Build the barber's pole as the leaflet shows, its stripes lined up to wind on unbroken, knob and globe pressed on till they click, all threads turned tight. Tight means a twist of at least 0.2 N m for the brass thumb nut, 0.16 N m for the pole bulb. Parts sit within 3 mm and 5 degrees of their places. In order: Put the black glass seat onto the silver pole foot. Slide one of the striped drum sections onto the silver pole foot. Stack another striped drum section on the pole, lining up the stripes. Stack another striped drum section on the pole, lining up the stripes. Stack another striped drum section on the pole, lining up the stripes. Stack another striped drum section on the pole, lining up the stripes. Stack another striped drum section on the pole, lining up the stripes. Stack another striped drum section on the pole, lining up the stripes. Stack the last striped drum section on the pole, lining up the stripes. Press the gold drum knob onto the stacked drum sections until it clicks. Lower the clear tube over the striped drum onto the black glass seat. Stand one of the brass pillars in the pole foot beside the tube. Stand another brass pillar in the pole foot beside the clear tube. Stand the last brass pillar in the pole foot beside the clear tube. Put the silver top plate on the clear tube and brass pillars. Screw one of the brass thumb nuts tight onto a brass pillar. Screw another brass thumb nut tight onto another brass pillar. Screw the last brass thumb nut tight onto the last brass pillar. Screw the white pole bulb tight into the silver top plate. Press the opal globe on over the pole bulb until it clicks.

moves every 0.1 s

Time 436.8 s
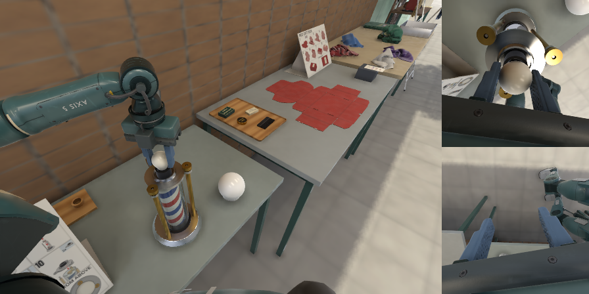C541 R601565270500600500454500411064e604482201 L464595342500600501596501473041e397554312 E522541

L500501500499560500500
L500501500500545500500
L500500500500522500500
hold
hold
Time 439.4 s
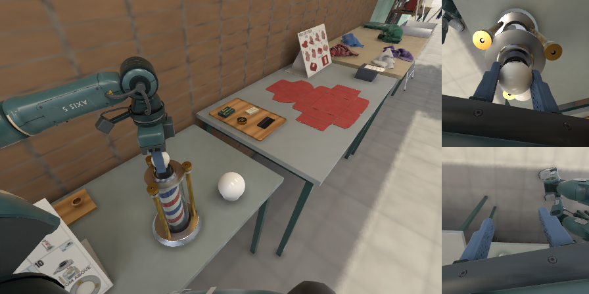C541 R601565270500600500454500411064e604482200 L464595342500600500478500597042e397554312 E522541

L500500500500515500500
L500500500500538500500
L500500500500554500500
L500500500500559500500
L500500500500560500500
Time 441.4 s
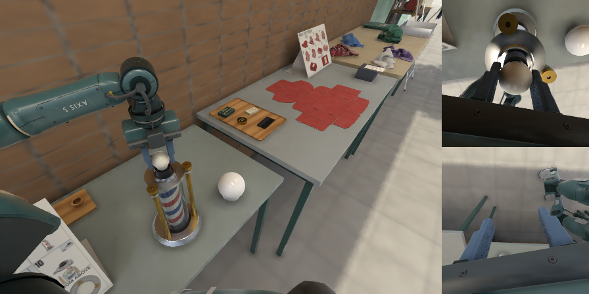C541 R601565270500600500454500411064e604482200 L464595342500600501591500541041e397555312 E522541

L500500500500501500511
hold
hold
L500500500500500500500
L500498500
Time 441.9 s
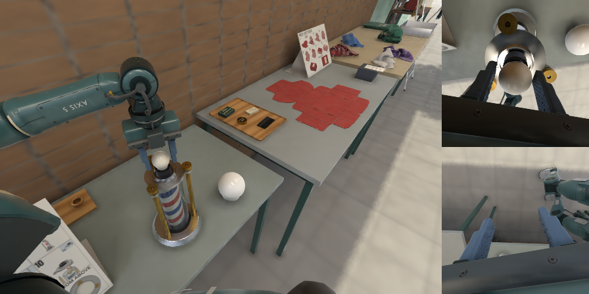C541 R601565270500600500454500411064e604482200 L464595342500600501591500541052e397555312 E522541

L500487500
L500476500
L500470500
L500472500
L500482500
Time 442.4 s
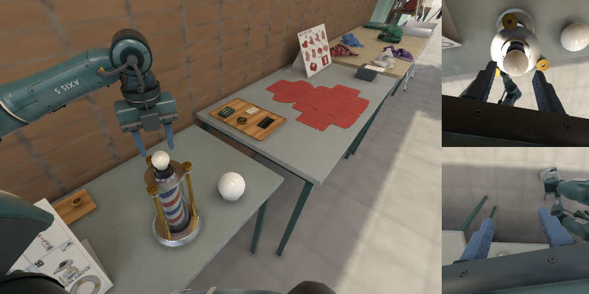C541 R601565270500600500454500411064e604482201 L464583342500600501591500541052e398552313 E522541

L501493500
hold
hold
L500498501502480498540
L500496501503461497540
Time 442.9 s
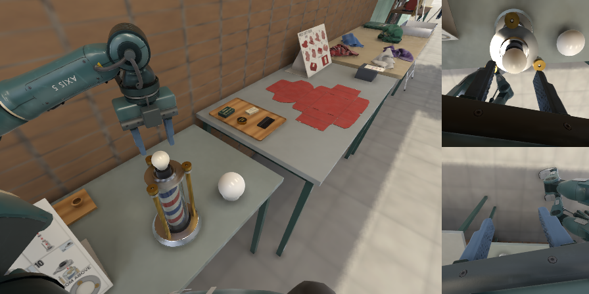C541 R601565270500600500454500411064e604482200 L464582342501600503582497558059e399551314 E522541

L500495501503452495540
L501494501503452494540
L501494502503451494537
L501495501502455494500
L501497501501471495500e497495497
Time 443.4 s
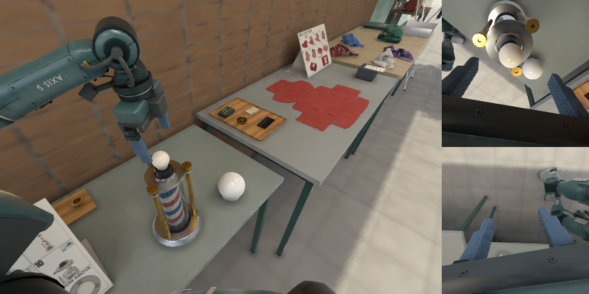C541 R601565270500600500454500411064e604482200 L465579343507599511512488599104e396550311 E522541

hold
hold
L500500500500500500500
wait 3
B501498503
B502495507
B503491512
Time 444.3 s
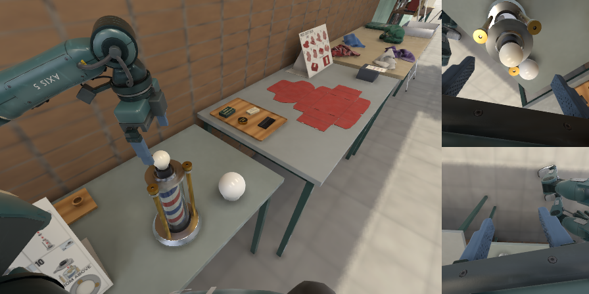C541 R601564270500600500454500411064e605482200 L465579343507599511508488599110e395549311 E522541

B504487517
B505483523
B506479527
B508476532
B509474535
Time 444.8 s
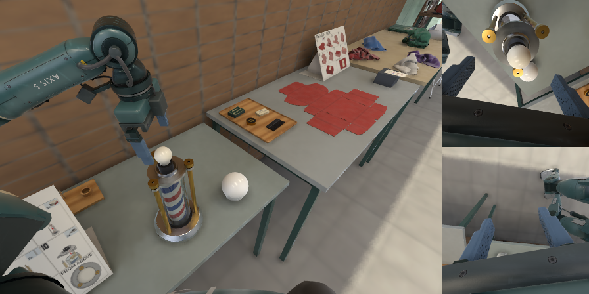C541 R601564270500600500454500411064e604482201 L465579343507599511508488599110e395549311 E522541

B510471539
B511469542
B512466546
B512464549
B513463550
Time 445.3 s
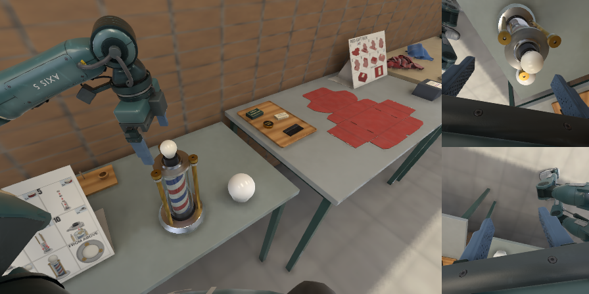C541 R601564270500600500454500411064e604482200 L465579343507599511508488599110e395549311 E522541

B513462551
B514462552
B514461553
B514462552
B513462551
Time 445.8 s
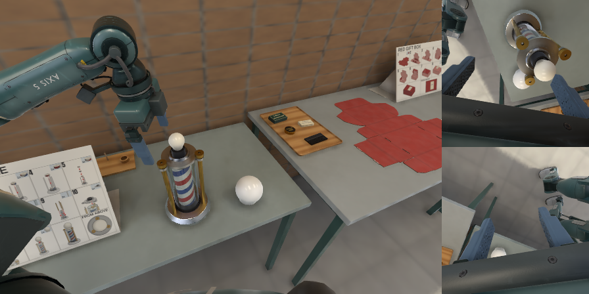C541 R601564270500600500454500411064e604482201 L465579343507599511508488599110e395549311 E522541

B513463551
B512464549
B512465547
B511467544
B511470541
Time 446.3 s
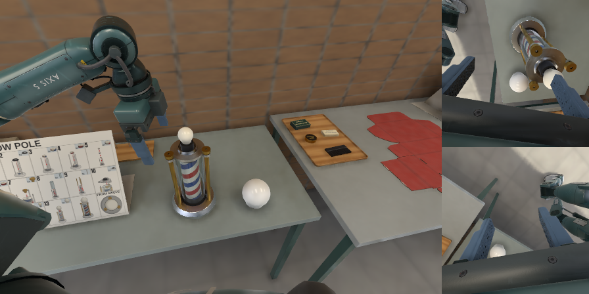C541 R601564270500600500454500411064e604482201 L465579343507599511508488599110e395549311 E522541

B509472538
B508475534
B507478529
B506482525
B505485520
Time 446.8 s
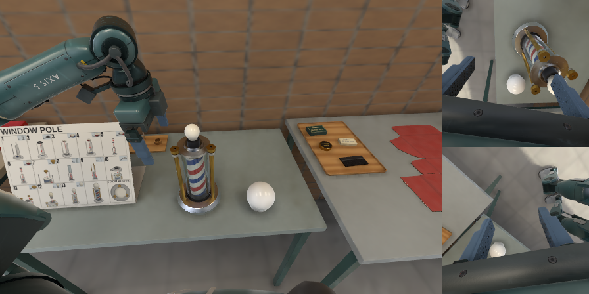C541 R601565270500600500454500411064e604482201 L465578343507599511508488599110e395549311 E522541

B504489515
B503492510
B501496505
hold
hold
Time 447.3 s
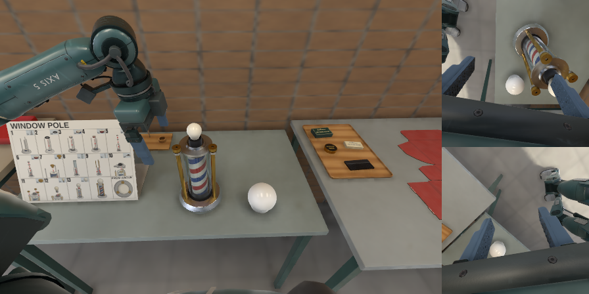C541 R601565270500600500454500411064e604482200 L465579343507599511508488599110e395549311 E522541

hold
hold
L515500504500496499500
L531500508500491499500
L548500512500487498500e541506532
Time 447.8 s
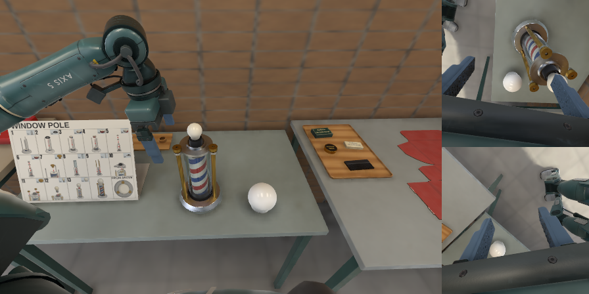C541 R601564270500600500454500411064e605482201 L471579345507599511502488599110e401551316 E522541

L559501514501484497500e548500533
L564502515501482496500e550491530
L564505515501481496500e553491526
L561513515501481496500
L558524515500480496500
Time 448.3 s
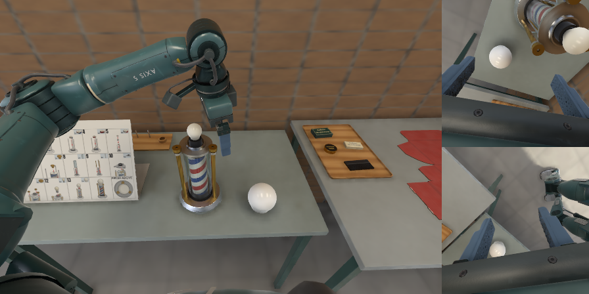C541 R601565270500600500454500411064e604482201 L503581352509598515469488594110e428550330 E522541

L551537513500480495500
L543548511500480495500
L534556508501481495500
L527561507501482495500
L522562506500483495500
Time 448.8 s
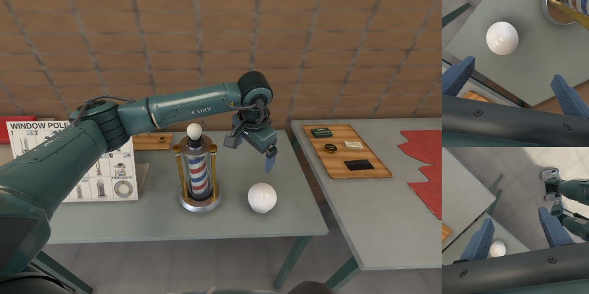C541 R601565270500600500454500411064e604482201 L525606358511598519438492578110e446561331 E522541

L521564506500484495500
L521564505500484495500
L520561505500484495500
L516549504500487495500
L510535503500491497500
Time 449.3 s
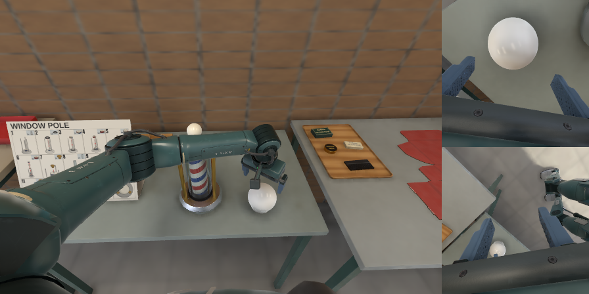C541 R601565270500600500454500411064e604482200 L536637360513597521418499557110e457576326 E522541

L504518502
hold
L500501500500500499500
hold
L500500500
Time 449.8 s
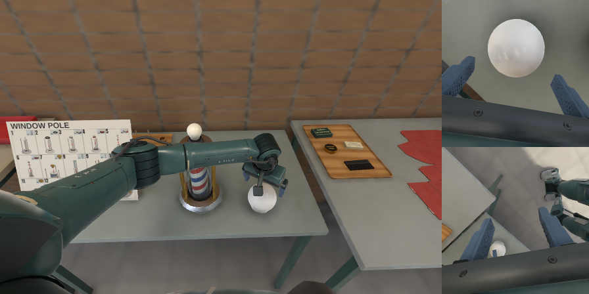C541 R601565270500600500454500411064e604482201 L537642361514597522416500554110e459578324 E522541

L500501500
L501508500501500500500
L501516501
L502522501
L502524502
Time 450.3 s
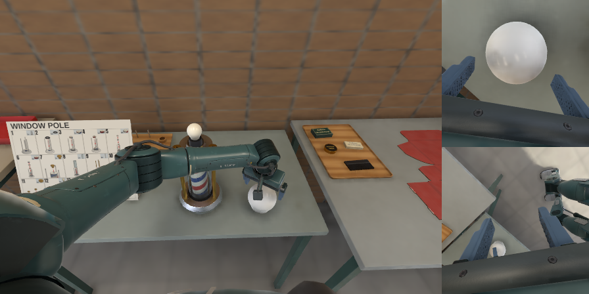C541 R601565270500600500454500411064e604482201 L538647361514596522416500554110e461580323 E522541

L501525503
L501525503
L501526503
L502524503
L502520502
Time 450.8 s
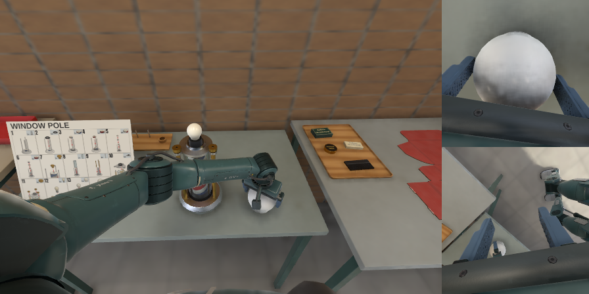C541 R601565270500600500454500411064e604482201 L538661363514597522416500554110e466585319 E522541

L501513501
L501506501
L500502501
hold
L500500500500500501497
